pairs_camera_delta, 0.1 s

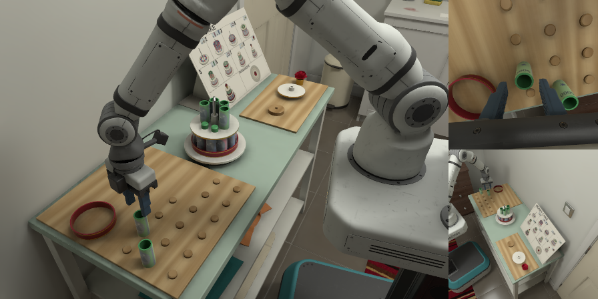R -197 126 797, 0 78 62, 78 39 -50, 44. Base. Camera 1447, 0 -79 -62

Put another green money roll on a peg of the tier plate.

position x=+0 y=+13 z=+9 rotation rx=+0.0 ry=-0.1 rz=+0.0 | base forward=+0 left=+0 turn_left=+0.0
